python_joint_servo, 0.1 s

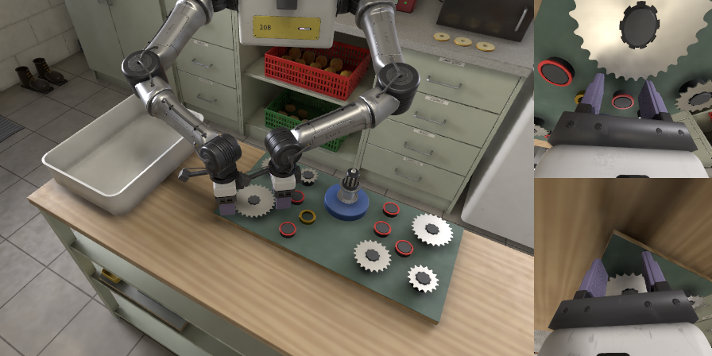R joints 73 24 -89 75 77 -81 -51, 600 -126 50, 0 0 -100, -98 -22 0, 55. L joints 75 13 -94 75 78 -80 -14, 568 18 51, 0 0 -100, -98 -22 0, 55. Torso joints 332. Base. Camera 1236 33 813, -69 -6 -72, -8 100 0
right.servo_j([1.276, 0.423, -1.551, 1.314, 1.336, -1.406, -0.883])
right.gripper.move(0.055)
left.servo_j([1.313, 0.230, -1.636, 1.313, 1.354, -1.390, -0.241])
left.gripper.move(0.055)
torso.move(0.332)
base.move(0.000, 0.000, 0.000)

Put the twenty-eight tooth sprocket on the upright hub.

right.servo_j([1.275, 0.415, -1.551, 1.316, 1.332, -1.407, -0.872])
left.servo_j([1.310, 0.216, -1.635, 1.296, 1.353, -1.389, -0.244])
